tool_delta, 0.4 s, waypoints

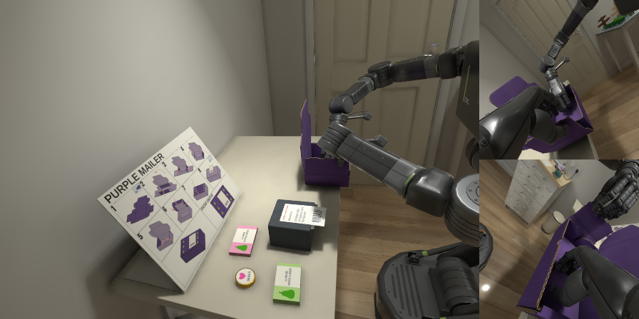R 300 545 944, -13 99 4, -36 -1 -93, 33, tips 14 22 124, 21 69 124, 4 72 125, -12 73 121, -27 74 109. L 264 433 771, 12 92 37, -28 38 -88, 26, tips 15 -26 125, 21 -67 125, 4 -67 125, -12 -68 122, -28 -70 109. Base. Camera 1382, -7 45 89, 99 14 0

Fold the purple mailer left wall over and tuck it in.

R503496514502501500499t501502500i501501500m500500500l500500500 L499494501499500501498t499498499i500500500r500500500l500500500 B500500500
